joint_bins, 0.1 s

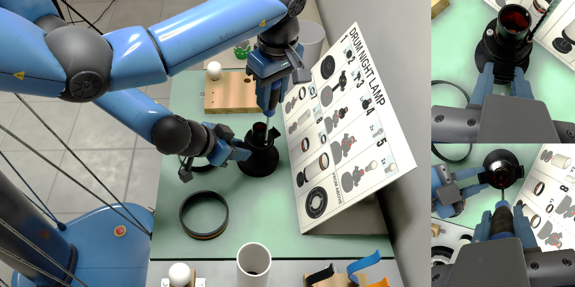R joints -28 46 51 1 -97 -94, 610 74 1045, -1 2 -100, 84 54 0, 29. L joints -34 11 66 -46 -63 81, 550 69 881, 61 36 -71, 51 -86 0, 28. Torso joints 832. Base. Camera 525 -444 1554, -4 62 -78, 100 1 -5

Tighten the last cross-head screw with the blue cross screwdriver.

128 127 130 127 128 173 55 128 128 128 128 128 128 0 128 128 128 128
